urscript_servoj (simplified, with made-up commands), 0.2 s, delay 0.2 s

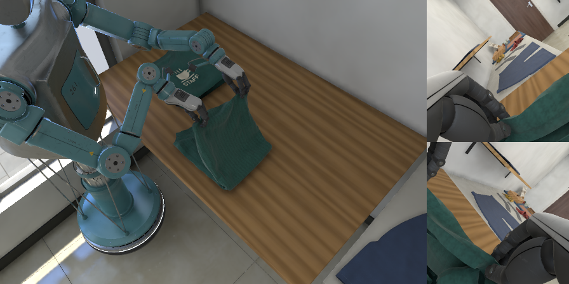R joints 47 8 -56 106 -14 -112 69, 510 -81 1042, 25 -13 -96, 86 -43 28, 1, tips 16 44 122, 19 60 125, 4 61 124. L joints 52 13 -37 74 42 -49 -6, 649 51 1032, 30 -22 -93, -75 55 -37, 0, tips 16 -44 122, 22 -57 126, 5 -53 124. Torso joints 392. Base. Camera 612 -790 1888, -5 59 -80, 100 1 -6
right: servoj([0.8139, 0.1332, -0.9688, 1.8438, -0.2511, -1.9594, 1.2065])
right: rq_move(252)
right: set_thumb([0.016, 0.044, 0.122])
right: set_index([0.019, 0.060, 0.125])
right: set_middle([0.004, 0.061, 0.124])
left: servoj([0.9076, 0.2307, -0.6450, 1.2929, 0.7358, -0.8553, -0.1065])
left: rq_move(255)
left: set_thumb([0.016, -0.044, 0.122])
left: set_index([0.022, -0.057, 0.126])
left: set_middle([0.005, -0.053, 0.124])
set_torso([0.392])
set_base([0.000, 0.000, 0.0000])

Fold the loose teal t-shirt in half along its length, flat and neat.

right: servoj([0.7957, 0.1177, -0.9812, 1.8448, -0.2630, -1.9662, 1.2220])
right: rq_move(255)
right: set_thumb([0.019, 0.069, 0.109])
right: set_index([0.020, 0.040, 0.117])
right: set_middle([0.004, 0.054, 0.121])
left: servoj([0.8874, 0.2546, -0.6438, 1.3278, 0.7388, -0.8770, -0.0984])
left: rq_move(254)
left: set_thumb([0.019, -0.069, 0.109])
left: set_index([0.019, -0.035, 0.115])
left: set_middle([0.005, -0.045, 0.120])
